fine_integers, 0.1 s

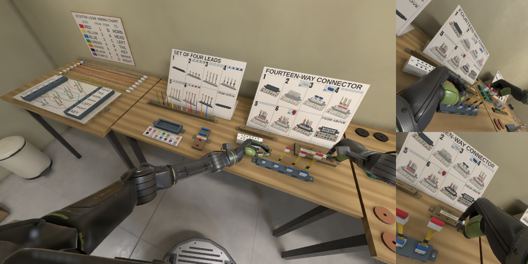R 484 -467 905, 25 6 -97, 92 -34 21, 0, tips 15 37 125, 16 55 126, 7 45 64, -10 43 57, -22 41 52. L 493 -239 884, -18 -98 -4, -98 18 -2, 0, tips 15 -40 124, 24 -53 125, 6 -53 124, -10 -43 58, -21 -41 52. Base. Head 6 49. Camera 100 5 1426, 66 7 -75, 10 -99 0
48448,-46670,90497,24689,17460,3650,0,1534,3659,12455,1610,5503,12582,655,4483,6412,-1014,4277,5701,-2176,4120,5180,49271,-23868,88433,10967,-13340,10689,0,1522,-3953,12420,2351,-5301,12530,624,-5261,12426,-1020,-4268,5786,-2134,-4145,5223,0,0,0,1039,8499

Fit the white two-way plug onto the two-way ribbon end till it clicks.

45741,-49145,87191,25234,17855,3832,54,1651,4503,12184,1735,4694,12305,653,4480,6335,-1040,4236,5658,-2137,4116,5185,49303,-23857,88392,10967,-13337,10690,0,1509,-4489,12247,2241,-4973,12398,625,-4953,12251,-1028,-4276,5805,-2120,-4160,5174,-3,-4,-2,1039,8499
